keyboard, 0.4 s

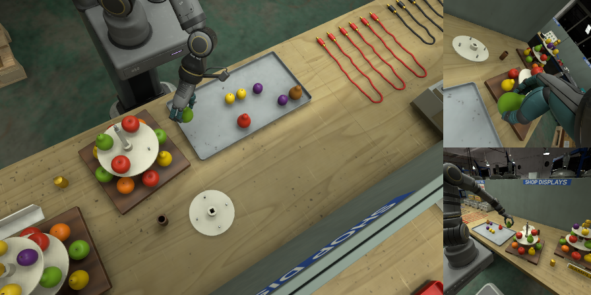R -62 751 416, 0 100 0, -57 0 -82, 38, tips 13 12 104, 18 63 105, 3 62 105. Base. Camera 909, 6 92 38, 100 -6 0

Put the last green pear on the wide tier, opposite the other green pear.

> a67 r11 s65 e10 x15 middle 0 1 0
